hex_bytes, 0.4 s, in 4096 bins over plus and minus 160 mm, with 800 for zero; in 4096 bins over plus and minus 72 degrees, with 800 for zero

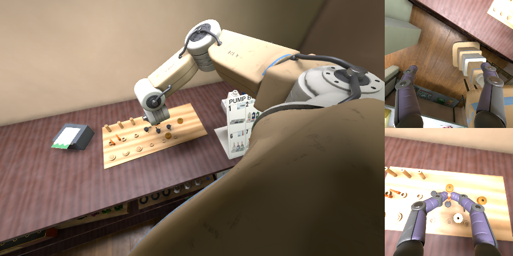R -181 525 462, -29 74 60, 90 1 43, 1, tips 0 -9 145, 0 9 146. L -460 190 -80, 0 100 0, 67 0 74, 126, tips 0 75 146, 0 -74 147. Base. Head -48 53. Camera 1470, 0 80 60, 100 0 0

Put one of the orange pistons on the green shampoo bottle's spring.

87FDF07176B87F8975FFF800800800800800800800800800800800800000800800800800800800800800800800800
